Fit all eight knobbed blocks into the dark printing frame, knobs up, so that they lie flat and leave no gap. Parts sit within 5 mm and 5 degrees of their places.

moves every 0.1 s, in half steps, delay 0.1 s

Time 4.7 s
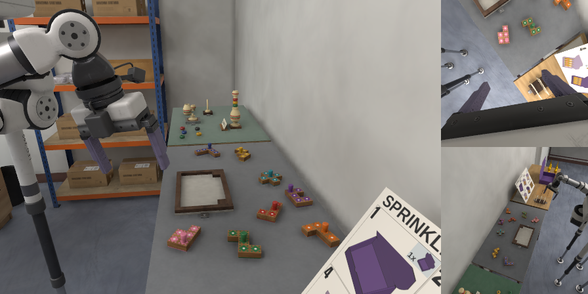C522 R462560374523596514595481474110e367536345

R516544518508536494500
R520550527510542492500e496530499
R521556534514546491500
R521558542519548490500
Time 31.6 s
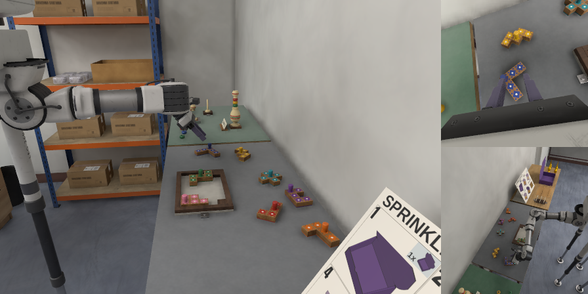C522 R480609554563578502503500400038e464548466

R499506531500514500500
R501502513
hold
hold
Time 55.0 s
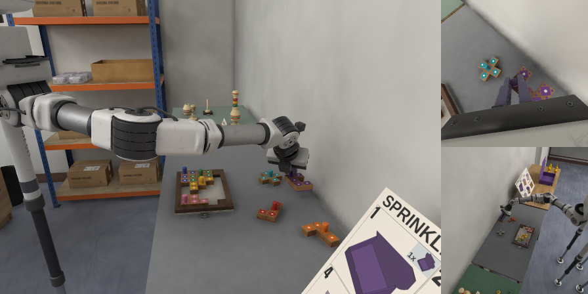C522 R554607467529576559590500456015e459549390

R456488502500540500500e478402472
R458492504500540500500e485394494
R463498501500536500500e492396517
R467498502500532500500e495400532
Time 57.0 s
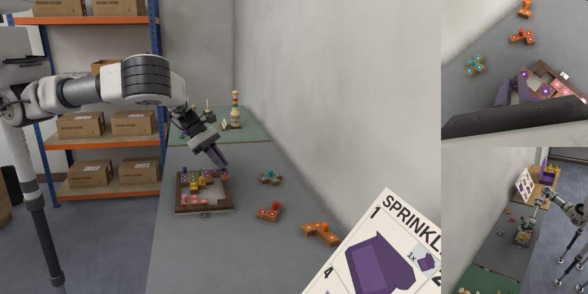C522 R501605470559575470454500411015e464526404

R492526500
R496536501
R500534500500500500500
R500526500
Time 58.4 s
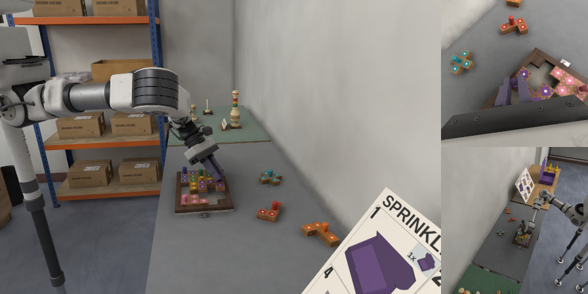C522 R498615470556576466448500415015e466532408

R500512500
R500512500
R500512500
R500512500
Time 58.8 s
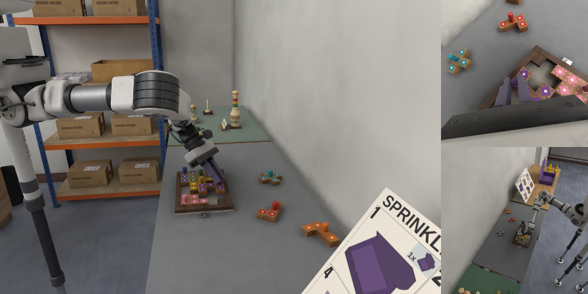C522 R498618470556576466448500415015e466534409

R500510500
R500506500
hold
hold
R500502500500500500511
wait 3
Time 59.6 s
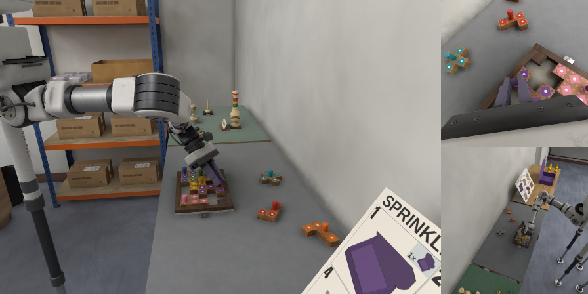C522 R498619470556576466448500415015e467535409

hold
hold
R500490500
R500464500
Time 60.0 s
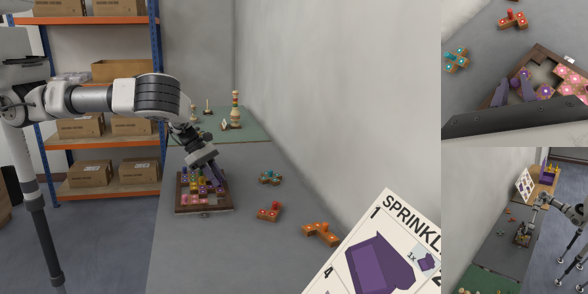C522 R498620470556576466448500415026e467535409

R505448495
R516450485500496500500
R532462471500492500512
R547470460500488500500
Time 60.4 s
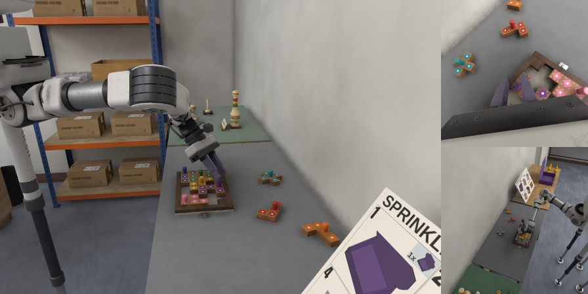C522 R500611469556576467449500414026e465530406

R557476450500484500500
R565484442501482502500
R573496437501480502500
R573508437500480500500e468490445
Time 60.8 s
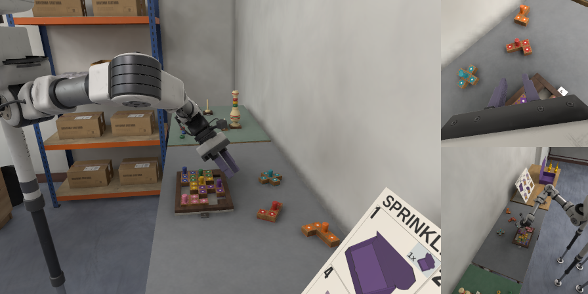C522 R511606459559576473459500409037e459524394

R568518440500480500500e472498454
R561520445500482500500e476504461
R552518455502484500500
R539514466502488500500
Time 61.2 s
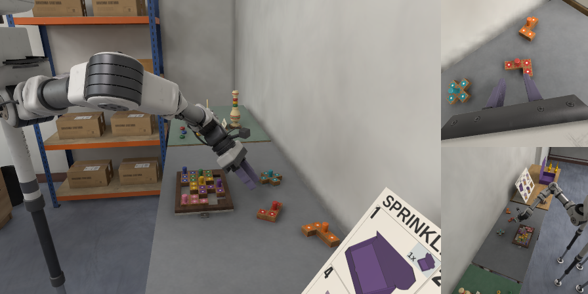C522 R526609446562576482472500404038e453524384

R524510477500494500500
R511504490
R502502499500498500500
hold
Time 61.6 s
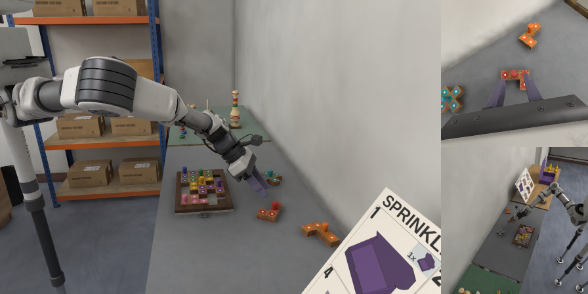C522 R532611441563577485477500403038e452525381

hold
R513514499
R525530498500500500493
R532542495
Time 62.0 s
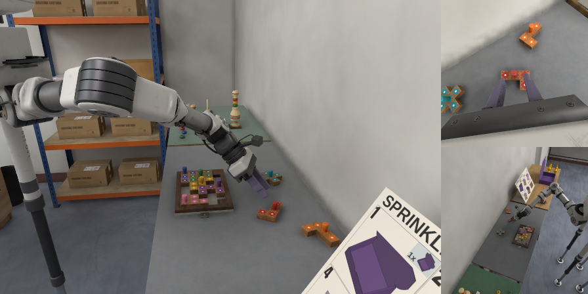C522 R533612441563577486478500402038e452526381

R530542495
R522532495
R513520497
R504510499
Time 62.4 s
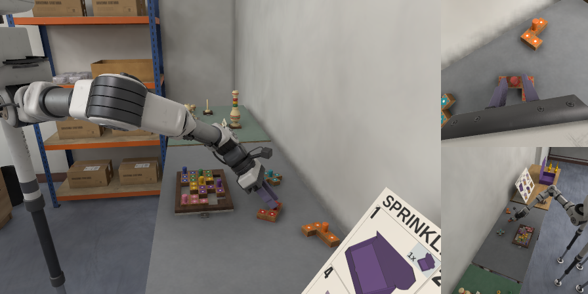C522 R539620440563577486478500403031e455533383

hold
hold
R500500500500500500469
hold
hold
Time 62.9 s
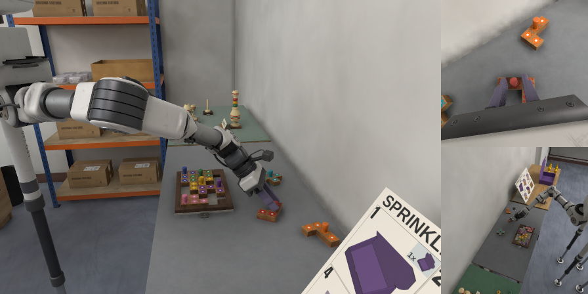C522 R539621440563577486478500402031e455534384

hold
hold
hold
R500496500
R500480500e500482502
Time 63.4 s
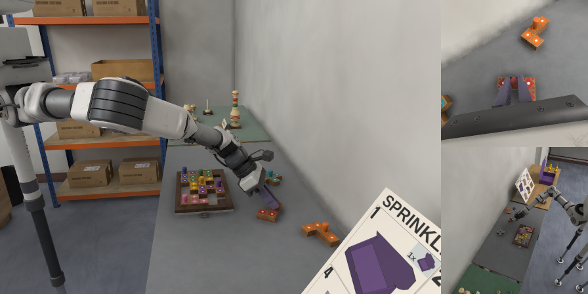C522 R539621440563577486478500402015e455534384

R500460500e496466501
R498440501
R495432503
R495452503
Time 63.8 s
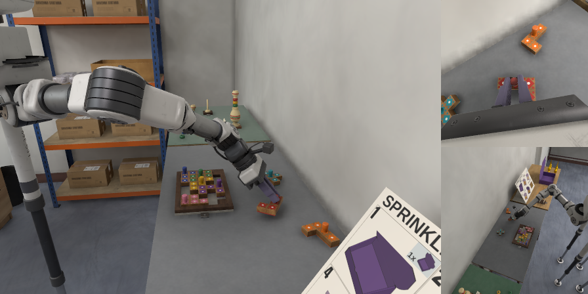C522 R539614440563577486478500402015e454528383

R498482501
hold
hold
R486494515500496500500
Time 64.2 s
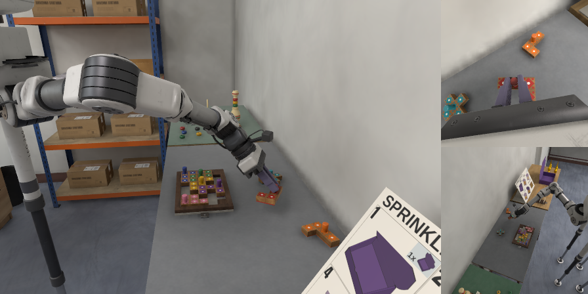C522 R538608440563577486478500402015e452524383

R470488532500490500500
R453484550500482500500
R444486563500478500500e495476503
R433490574500474500500
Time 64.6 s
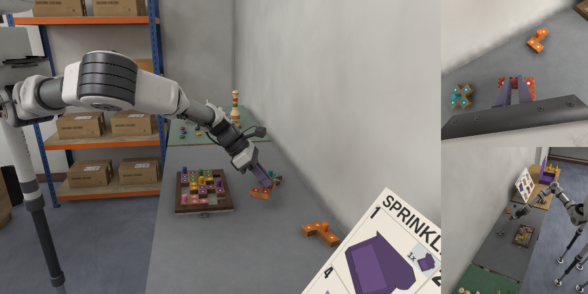C522 R533606446564577491485500401015e452522382

R425496581500472500500
R422500584500470500500
R422502584500470500500e512496519
R422500584500470500500e514494526
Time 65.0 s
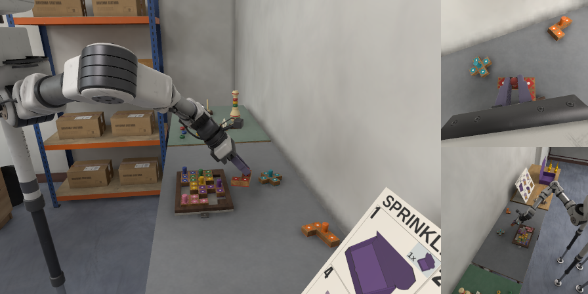C522 R517604463565576503505500400015e452520384

R425500583500472500500e516498527
R434504571500476502500e517506525
R447506557501480502500e515508524
R466508537502486500500
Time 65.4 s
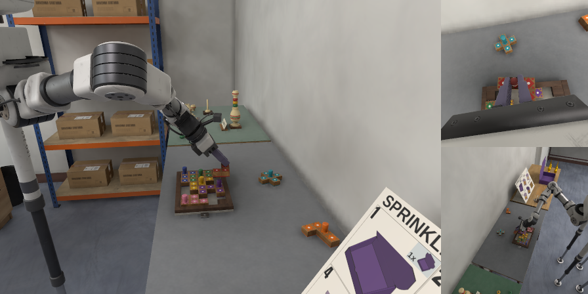C522 R502605480563576516525500403015e456520390

R481514520500492500500
R492524508
R497534503
R500534500
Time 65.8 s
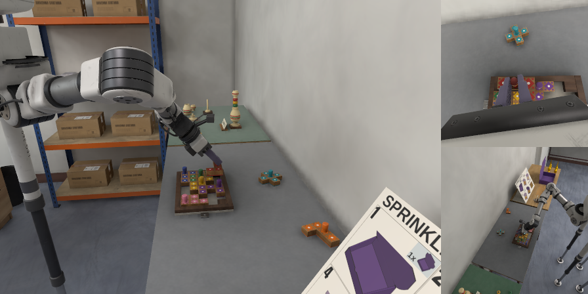C522 R497608485561577520531500405015e458523392

R500526500
R500514500
hold
hold
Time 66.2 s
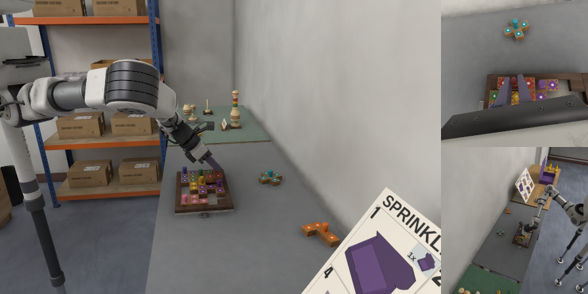C522 R497613485561577520531500405015e459527393

R500500498
hold
R500504500500498500500
R498508500
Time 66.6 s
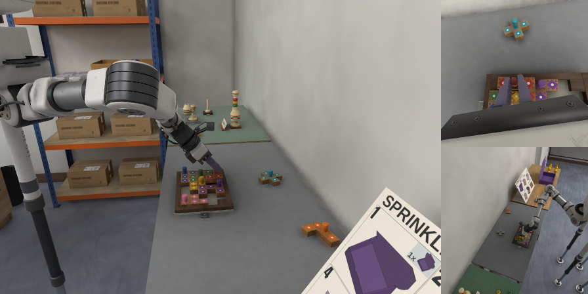C522 R497614485561577520532500405015e459528393

R500510500e502502500
R500510500e502502500
R500512500e503506505
R498512500
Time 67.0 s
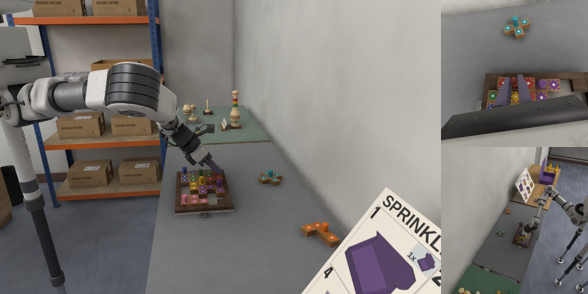C522 R497616485561577521532500405015e459528393

R500510500
R500512500
R500512500
R498512500
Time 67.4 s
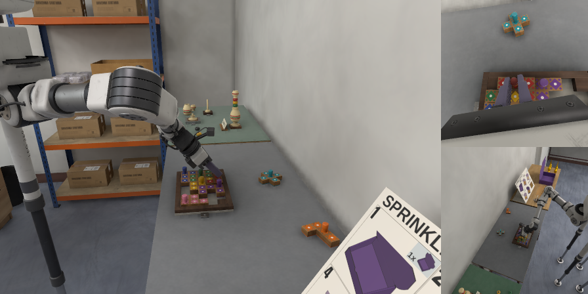C522 R497618485561577521532500405015e460530393

hold
R500502500
hold
hold
R500502500500500500511
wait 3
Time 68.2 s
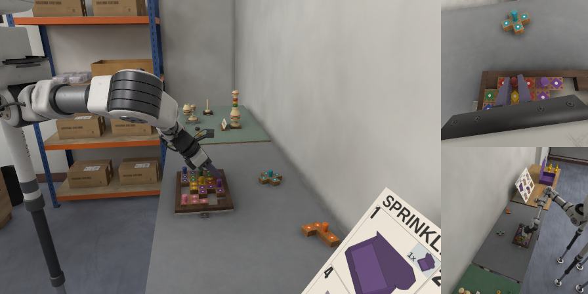C522 R496619485561577521532500405015e460532393

hold
hold
R502490500
R502464500
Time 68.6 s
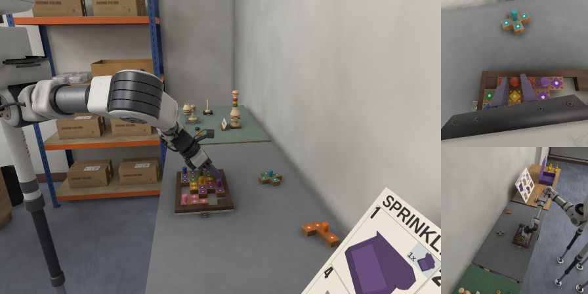C522 R496619485561577521532500405026e460532393

R508446502e491454496
R526450504500498500500e491454502
R550462506500496500512e493464502
R572470507500494500500e497474505
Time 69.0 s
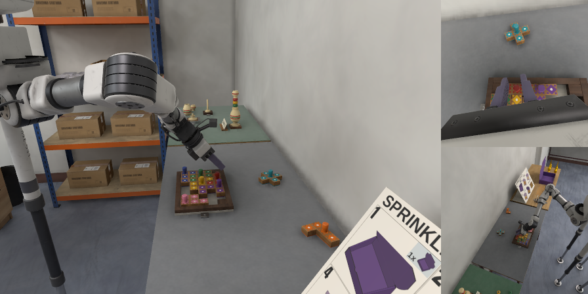C522 R500610486561577521533500406026e459525393

R590480509500492500500e502482511
R602494510500492500500e509498521
R604510511500492500500e516512528
R598518511500492500500e518518529
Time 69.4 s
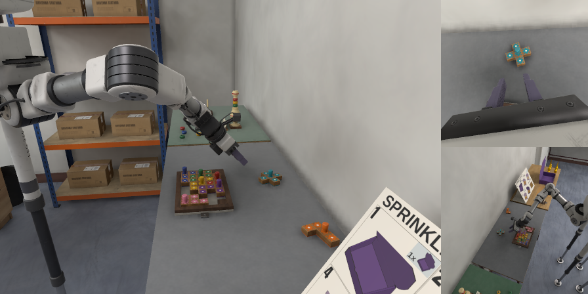C522 R520607488559577525538500408038e459521396

R582520509500494500500e516520527
R560516506500496498500e513520522
R538512503e508510516
R516508502500498500500e504508507
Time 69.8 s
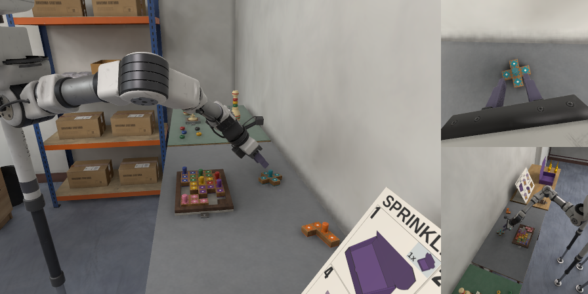C522 R536610489559576527542500409038e463525402

R504502501e501502502
hold
hold
R511514505
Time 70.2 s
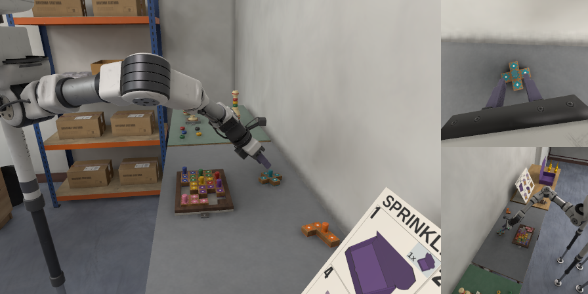C522 R537611490558576527542500409038e463525403

R522528509500502500493
R528540513
R525542514
R520532509
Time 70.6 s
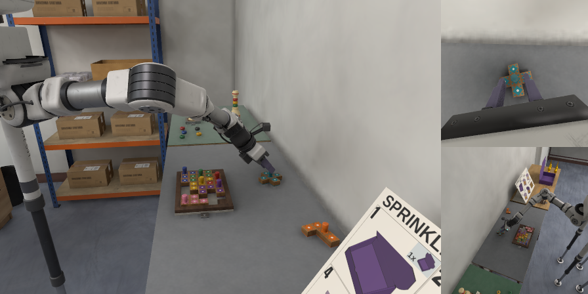C522 R541617492558577527542500409038e465530406

R511520505
R504510501
hold
hold
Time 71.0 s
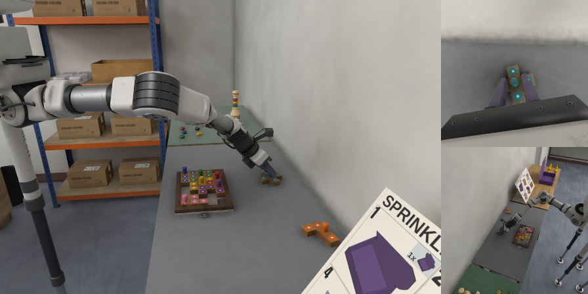C522 R544621493559576527542500409031e467535408

R500500500500500500469
hold
hold
hold
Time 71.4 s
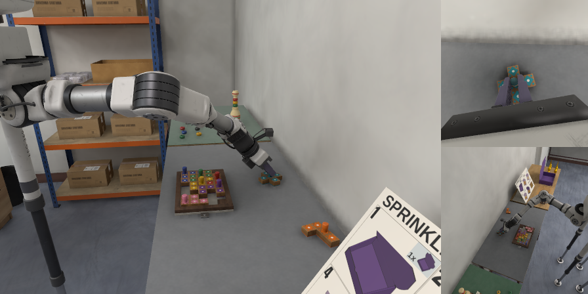C522 R544621493559576527542500409015e467535409

R500496500
R500480500
R500460500e496468499
R496440499e493454496
R494432499e489448493
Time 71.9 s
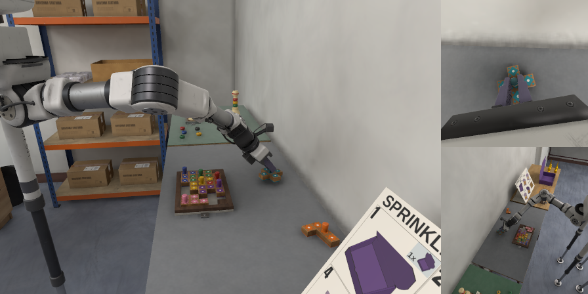C522 R543615493559576527542500409015e466532408

R496452499
R498482500
hold
hold
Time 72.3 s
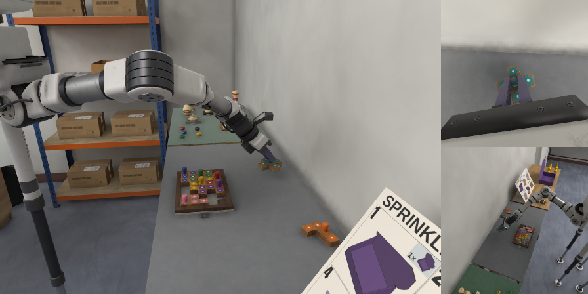C522 R543607492559576527542500409015e464524407

R482494488500504500500
R463488473500506500500
R444484460500510500500
R432484449500512500500
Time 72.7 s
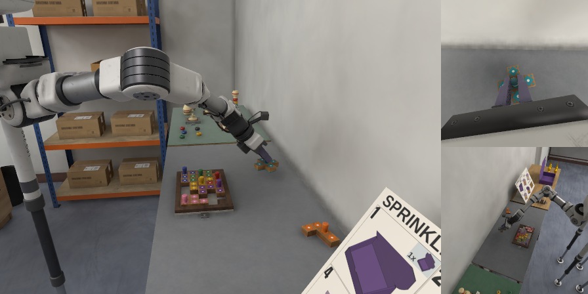C522 R538606489559576525539500408015e463523404

R419490442500516500500e466474443
R413496436500518500500e464478442
R407500433500518500500e463482442
R406502430500518500500e459504431
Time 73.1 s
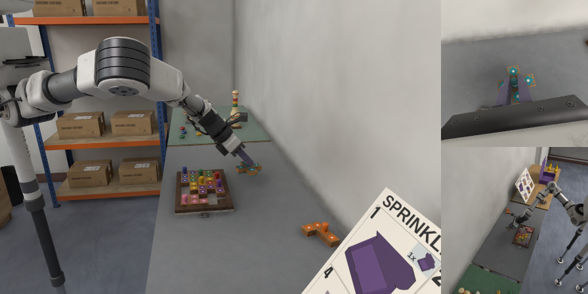C522 R520604476562576518528500404015e456518392

R405502432500518500500e457522424
R409502435500516500500
R423502445500514500500
R439506455500512502500
